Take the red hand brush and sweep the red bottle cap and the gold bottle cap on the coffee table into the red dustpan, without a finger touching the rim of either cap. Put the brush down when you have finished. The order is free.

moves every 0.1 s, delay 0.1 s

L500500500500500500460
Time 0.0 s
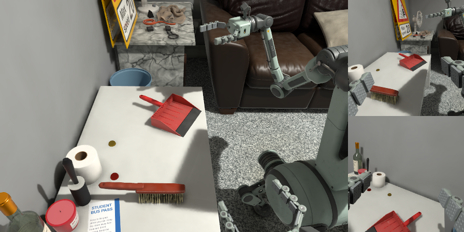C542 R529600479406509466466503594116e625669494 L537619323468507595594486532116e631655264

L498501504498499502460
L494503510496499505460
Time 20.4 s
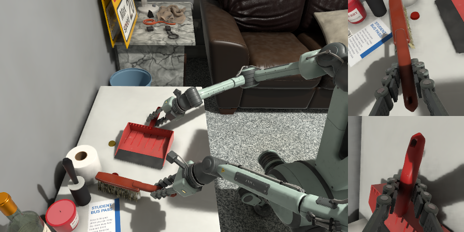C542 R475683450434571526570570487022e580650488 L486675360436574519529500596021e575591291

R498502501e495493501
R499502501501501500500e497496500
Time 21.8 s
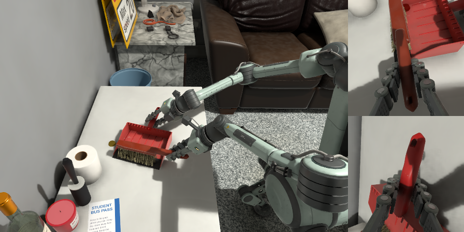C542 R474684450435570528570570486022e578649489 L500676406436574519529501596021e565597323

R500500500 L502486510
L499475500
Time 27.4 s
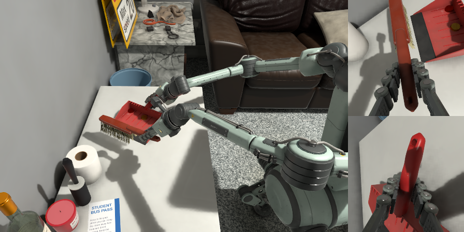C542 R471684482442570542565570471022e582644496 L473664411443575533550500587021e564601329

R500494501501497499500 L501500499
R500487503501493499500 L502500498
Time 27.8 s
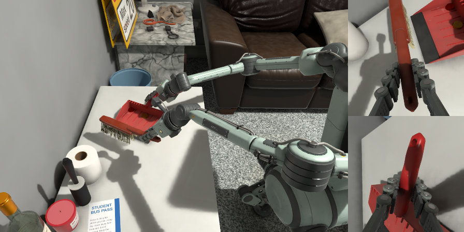C542 R471680483439570537568570479022e584641500 L473665410443575533550500587021e564601328

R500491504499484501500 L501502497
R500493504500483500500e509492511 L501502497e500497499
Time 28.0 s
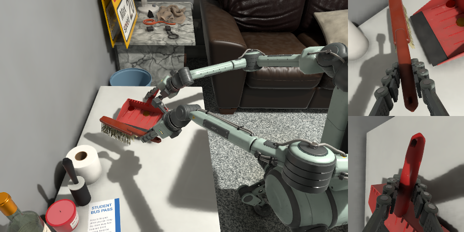C542 R471678484435570529570570487022e587638504 L474665410443575533550500587021e564601327

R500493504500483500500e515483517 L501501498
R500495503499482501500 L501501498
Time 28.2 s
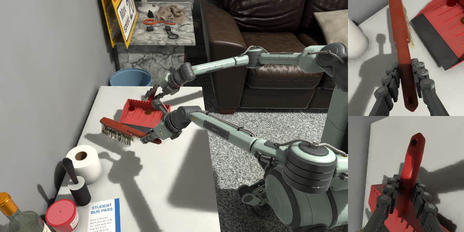C542 R471677485432571520572570496022e590635507 L474666409443575533550500587021e564600327

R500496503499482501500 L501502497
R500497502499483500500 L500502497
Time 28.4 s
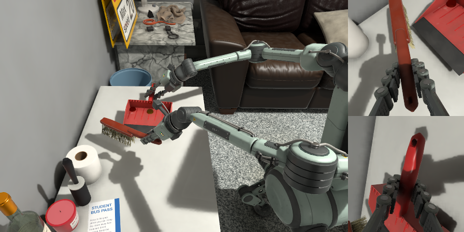C542 R471676485429570510571570506022e593631510 L474666408443575533550500587021e564600326

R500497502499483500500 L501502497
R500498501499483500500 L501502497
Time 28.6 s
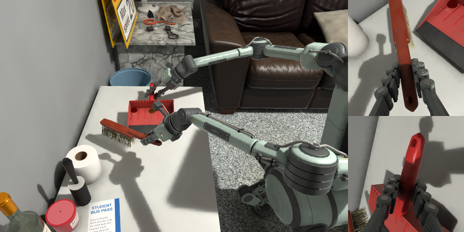C542 R471676486429570500570570515022e595629512 L474667408443575533550500587021e564600326

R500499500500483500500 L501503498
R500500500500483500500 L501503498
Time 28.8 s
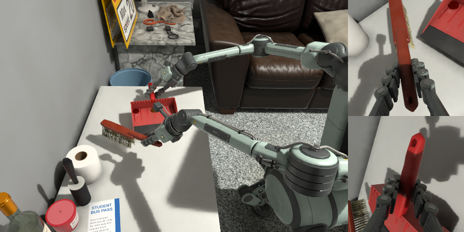C542 R471676486430570491567570524022e596627513 L475668407443575533550500587021e564601325

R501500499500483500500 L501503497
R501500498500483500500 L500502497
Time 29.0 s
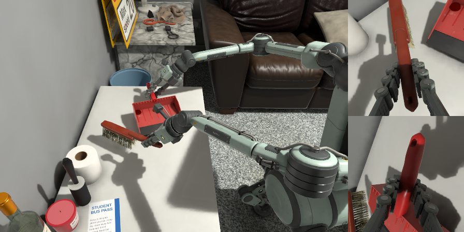C542 R471676486431570484565570530022e596627513 L475668407443575533550500587021e564601325

R501501498499482500500 L501503497
R501502497499482500500 L501503498
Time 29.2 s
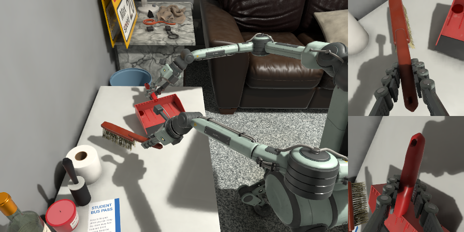C542 R471676485435570472559570540022e595627513 L475669406443575533550500587021e564601324

R502502497500483500500 L501504498
R502503496500483500500 L501504497
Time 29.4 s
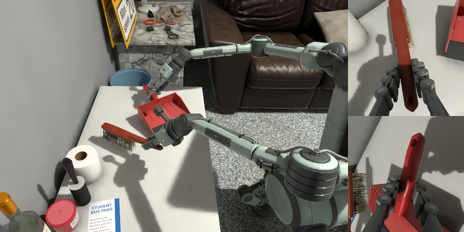C542 R472676485439570464553570548022e594629512 L475671406443575533550500587021e564602324

R502504496500483500500 L500505497
R503505495500483499500 L500505497
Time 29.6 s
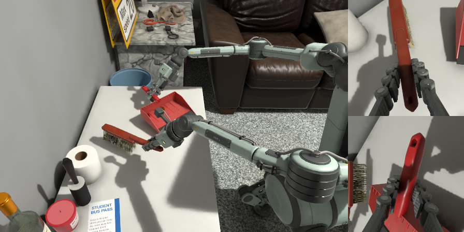C542 R472677484443570457548571552022e593630510 L475671405443575533550500587021e564602323

R503506495500484499500 L501506498
R503508495500485500500 L501507498
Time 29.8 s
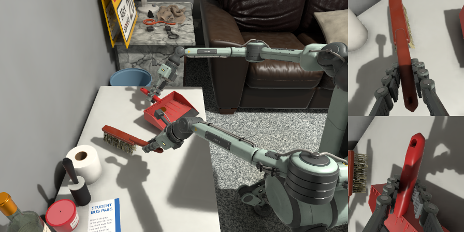C542 R473679482451571449539570559022e587632506 L476673404443575533550500587021e565603323

R503509496500487500500 L501507498
R503509497500490500500 L500507498
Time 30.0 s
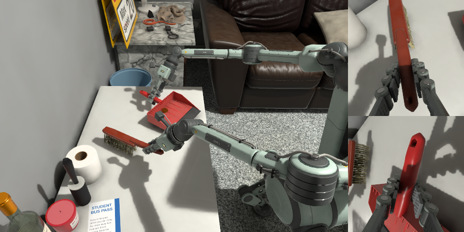C542 R473680482455570445534570562022e586633505 L476675404443575533550500587021e565604323

R502509498500494500500 L500507499
R502510499500496499500 L500507499
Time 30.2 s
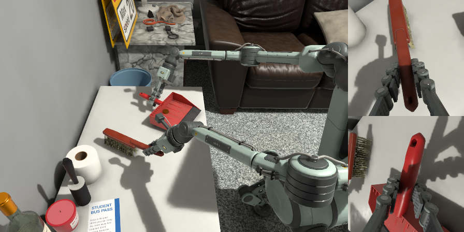C542 R474683481459570442529571565022e582634502 L476677404443575533550500587021e565605322

R501506499
hold
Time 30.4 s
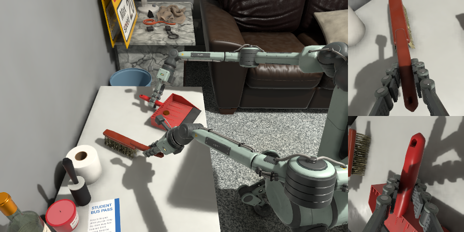C542 R474685481461570441528570565022e581635501 L476678404442574533550500587021e565606322

hold
hold
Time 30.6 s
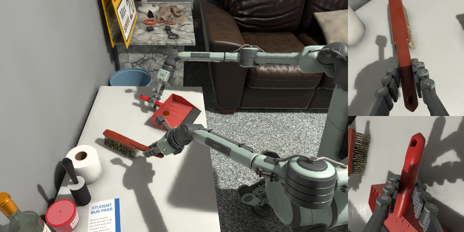C542 R474685481461571441528570565022e581635501 L476678404442574533550500587021e565606322

R500500500500500500517 L500500500500500499517
hold
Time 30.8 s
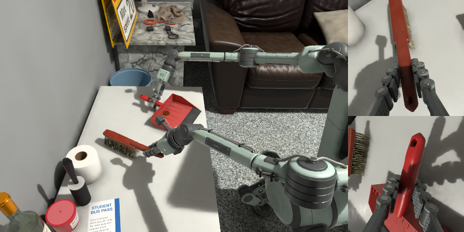C542 R474685481461571441528570565022e581635501 L476678404443575533550500587021e565606322

L500501500
hold
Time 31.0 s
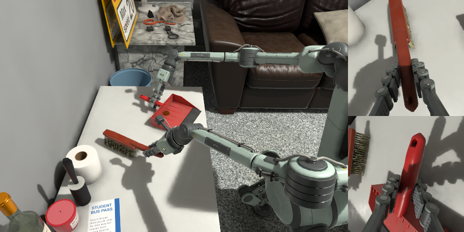C542 R474685481461571441528570565033e581635501 L476678404443575533550499587022e565606322

hold
hold
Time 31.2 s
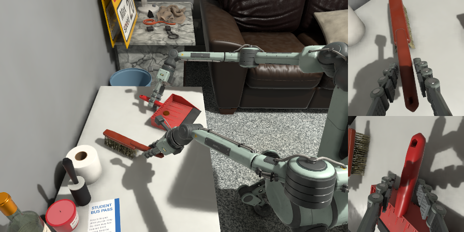C542 R474685481461571441528570565039e581635501 L476678404443575533550499587038e565606323

R501499501500500500540 L501499500500500500540
R504493506500500500540 L504491498500500500540
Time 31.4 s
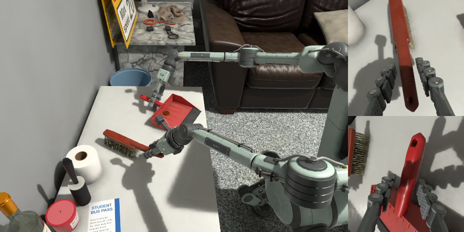C542 R474684481461571441528570565045e581635501 L476678404443575533550499587043e565606322

R507486513500500500535 L507481495500500500537
R509479518 L510471493e502475486
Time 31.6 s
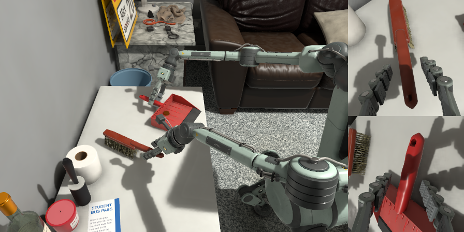C542 R475683483461571441528570565063e582634502 L477675403443575533550499587061e565605321

R511475519 L513467494e503473485
R509473515 L510467495
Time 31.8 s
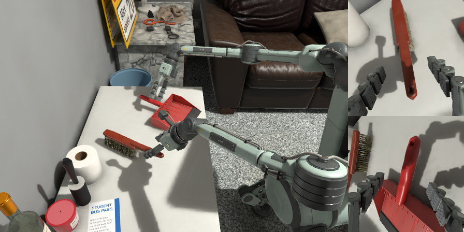C542 R477678487461571441528570565080e584632504 L479668401442575533550500587080e565600318

R506474510 L506470497
R503476505 L503474499
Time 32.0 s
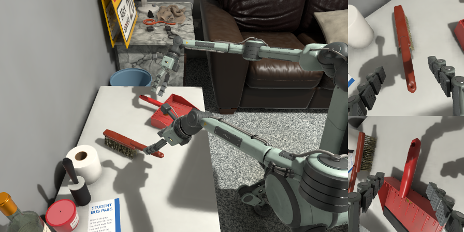C542 R479672490461571441528570565080e586629507 L481661400442575533550500587080e566595315

R501479501 L501478499
R500489500 L500489499
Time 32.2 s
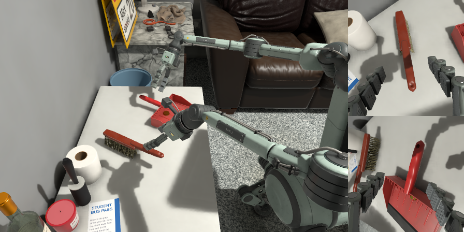C542 R480666491461571441528570565080e587627508 L482656400443575533550499587080e567592313

hold
L500500501
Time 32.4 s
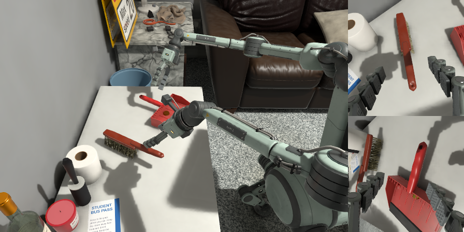C542 R480665491461571441528570565080e587626508 L482654400443575533550499587080e567590313

hold
hold
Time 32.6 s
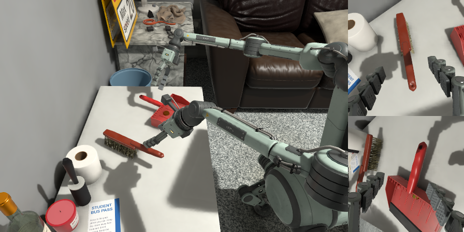C542 R480665491461571441528570565080e587626508 L482654400443575533550499587080e567590313

hold
hold
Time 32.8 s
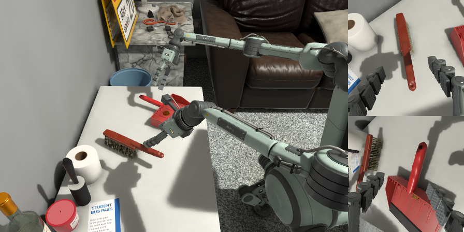C542 R480665491461571441528570565080e587626508 L482654400443575533550499587080e567590313

hold
hold
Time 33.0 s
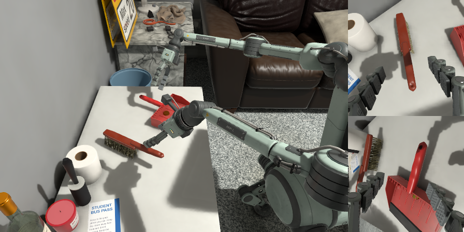C542 R480665491461571441528570565080e587626508 L482654400443575533550499587080e567590313

hold
hold
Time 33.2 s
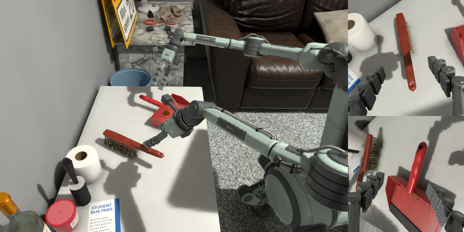C542 R480665491461571441528570565080e587626508 L482654400443575533550499587080e567590313

hold
hold
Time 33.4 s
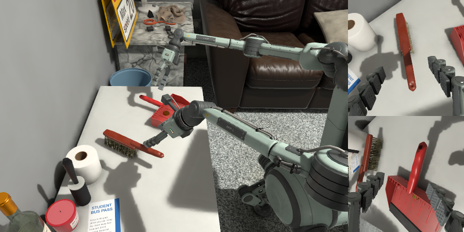C542 R480665490461571441528570565080e587626508 L482654400443575533550499587080e567590313

done
